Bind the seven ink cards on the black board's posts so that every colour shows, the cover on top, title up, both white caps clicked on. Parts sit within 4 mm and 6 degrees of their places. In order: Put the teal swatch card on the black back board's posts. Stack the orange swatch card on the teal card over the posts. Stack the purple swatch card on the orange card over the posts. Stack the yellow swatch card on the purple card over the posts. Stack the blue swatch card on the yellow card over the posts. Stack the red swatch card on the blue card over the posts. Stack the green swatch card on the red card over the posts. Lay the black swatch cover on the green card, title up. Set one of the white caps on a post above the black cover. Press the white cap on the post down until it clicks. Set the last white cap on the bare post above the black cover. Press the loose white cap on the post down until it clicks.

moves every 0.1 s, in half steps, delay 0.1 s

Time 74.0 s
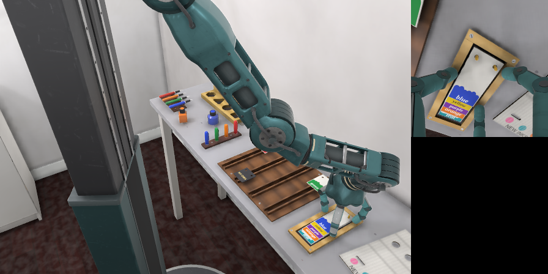C536 R577680401500600500549500413078t500453652i541524652m459524652e526595393

hold
hold
R500498500
R499492502
R494486514501500498500
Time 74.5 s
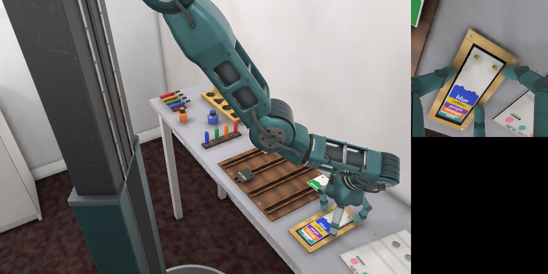C536 R577679401500600500549500413083t500450652i543525652m457525652e526595393

R488480531504500493500
R476478553506500486500
R466478577509500481500
R457480594510500478500
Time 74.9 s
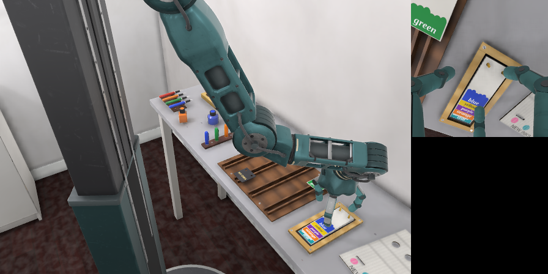C536 R574675409507600503549500413083t500450652i543525652m457525652e517600395

R457482602512500476500
R456486605512500478500
R456488605513498480500
R458488604513498486500
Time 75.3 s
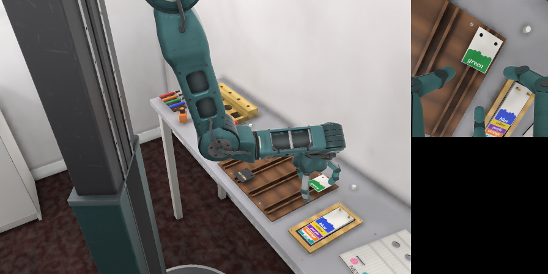C536 R564671433525596512549498413083t500450652i543525652m457525652e494607401

R460490605512500492500
R460494605510500499500
R458496606510498505500
R458496606510496507500
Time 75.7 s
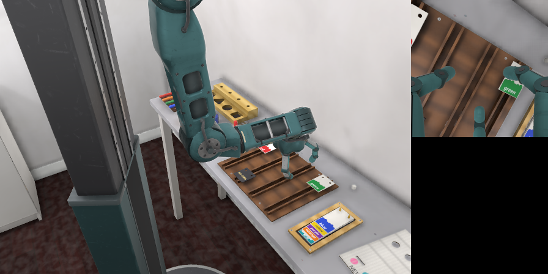C536 R555669456526595519549503413083t500450652i543525652m457525652e489607402

R460494605509498508500
R463494601509498508500
R466496591509498508500
R473498571506498507500
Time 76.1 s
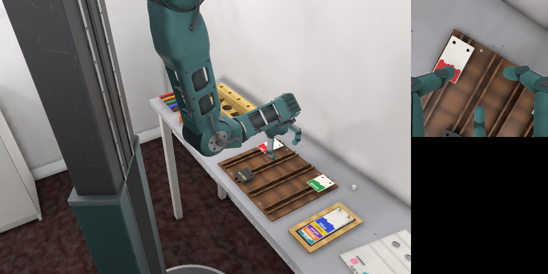C536 R548668474522595524550510414083t500450652i543525652m457525652e492607406

R484498546
R491498526
R497498511502500501500
hold
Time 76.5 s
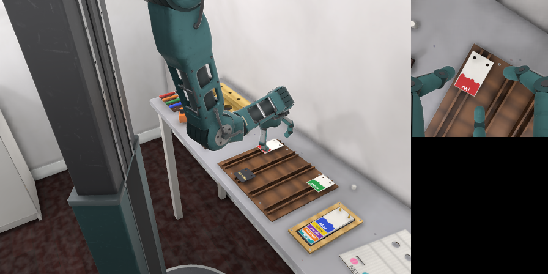C536 R545668484520595525550512414083t500450652i543525652m457525652e494606410

R501500498
hold
R500502500498500501500
R501504502497500503500
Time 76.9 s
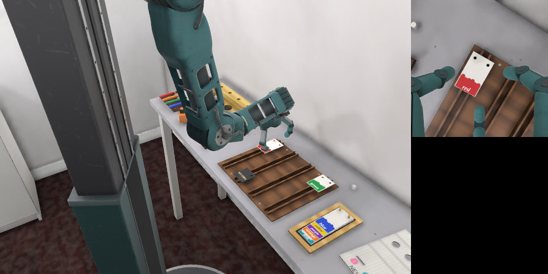C536 R545668483519595526550513415083t500450652i543525652m457525652e494606410

R503508503492500507500
R506516505484500511500
R507522508479500514500
R507526508478500517500
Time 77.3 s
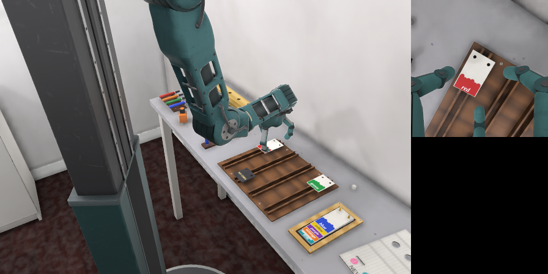C536 R545671484514597518550509414083t500450652i543525652m457525652e497605413

R507528508478500517500
R506528507479500514500
R504524505484500511500
R502522501492500507500
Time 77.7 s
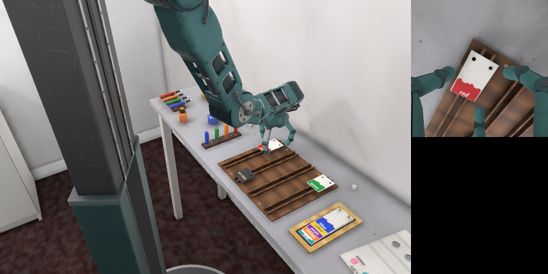C536 R546677485502600503549501413083t500450652i543525652m457525652e507600423

R500518500
R500510500
R500504500500500500500
R500502500
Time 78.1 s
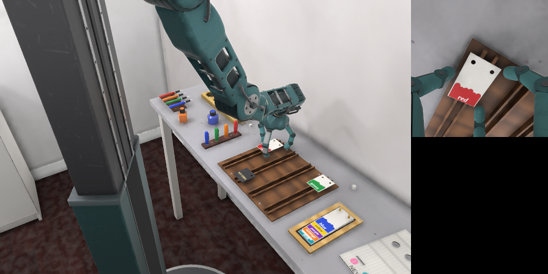C536 R546680485500600500549500413083t500450652i543525652m457525652e511598427

hold
hold
hold
Rt500505500i496498500m504498500
hold
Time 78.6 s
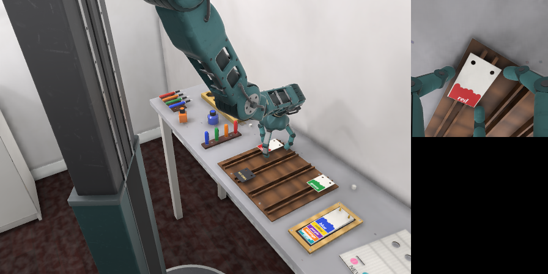C536 R546680485500600500549500413083t500450652i543525652m457525652e511597427

Rt500505500i496498500m504498500
Rt500505500i496498500m504498500
Rt500504500i496498500m504498500
Rt500504500m504498500
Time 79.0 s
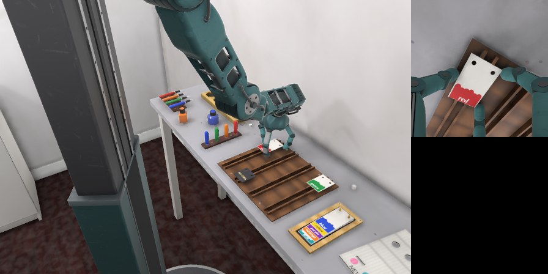C536 R546680485500600500549500413071t500457652i538522652m462522652e511597427

Rt500500501i499500500m501500500
hold
R499496498
R501492498t500502499i498499500m501499500
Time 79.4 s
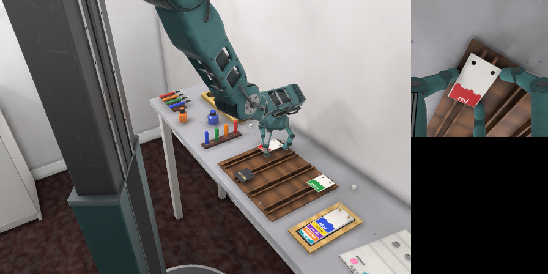C536 R546680485500600500549500413071t500456653i537522652m462522652e511597427

R506486486501500498500
R511480466504500493500
R517478439509500487500
R525480415511500482500
